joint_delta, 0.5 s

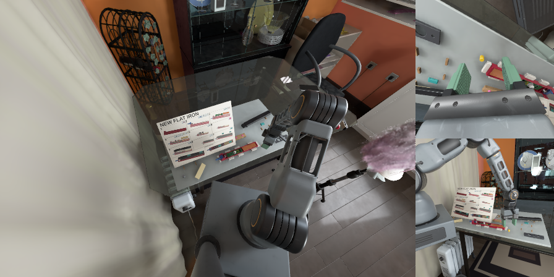R joints 10 52 99 0 29 -82, 513 -82 78, -1 0 -100, -95 32 1, 61. Torso joints 565. Base. Head 12 58. Camera 8 180 828, 52 11 -85, 21 -98 0

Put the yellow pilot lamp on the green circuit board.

R504528473495497500500 B500500500
